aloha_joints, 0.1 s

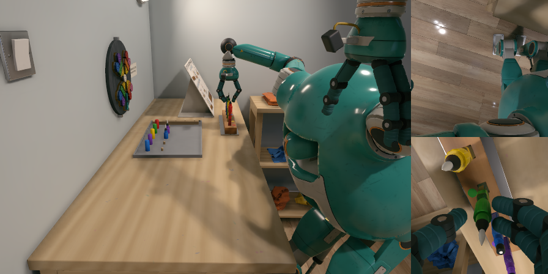R joints -48 61 89 108 -82 108 -162, 140 -624 131, -4 1 -100, 82 -57 -4, 23, tips 0 -21 146, 12 20 146, -12 20 147. L joints 170 105 -82 130 -34 116 -17, 242 285 309, 0 0 -100, 0 -100 0, 126, tips 0 75 145, 12 -74 147, -12 -74 147. Torso joints 360. Base. Camera 580 645 441, -23 -91 -35, -97 25 0
[2.963, 1.839, -1.425, 2.276, -0.601, 2.022, -0.297, 1.00, 0.000, 0.075, 0.145, 0.012, -0.074, 0.147, -0.012, -0.074, 0.147, -0.843, 1.067, 1.550, 1.891, -1.434, 1.893, -2.829, 0.19, 0.000, -0.021, 0.146, 0.012, 0.020, 0.146, -0.012, 0.020, 0.147, 0.360, 0.000, 0.000, 0.000]

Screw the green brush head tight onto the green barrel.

[2.963, 1.839, -1.425, 2.276, -0.601, 2.022, -0.297, 1.00, 0.000, 0.075, 0.145, 0.012, -0.074, 0.147, -0.012, -0.074, 0.147, -0.844, 1.067, 1.551, 1.891, -1.434, 1.893, -2.827, 0.10, 0.000, -0.015, 0.146, 0.012, 0.016, 0.147, -0.012, 0.014, 0.147, 0.360, 0.000, 0.000, 0.000]
